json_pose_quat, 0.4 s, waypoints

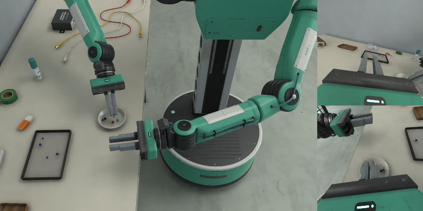R 408 -436 43, 78 23 -59, 28 -96 0, 4. L 570 -411 93, 16 -99 1, -99 -16 0, 18. Camera 1078 -270 830, -67 -1 -75, -2 100 0
{"right": {"position": [0.408, -0.436, 0.043], "rotation": [0.064, -0.882, -0.125, -0.450], "gripper": 0.004}, "left": {"position": [0.570, -0.411, 0.093], "rotation": [0.460, 0.538, -0.456, 0.539], "gripper": 0.018}}

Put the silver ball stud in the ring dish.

{"right": {"position": [0.408, -0.437, 0.030], "gripper": 0.000}, "left": {"rotation": [0.457, 0.537, -0.458, 0.542]}}
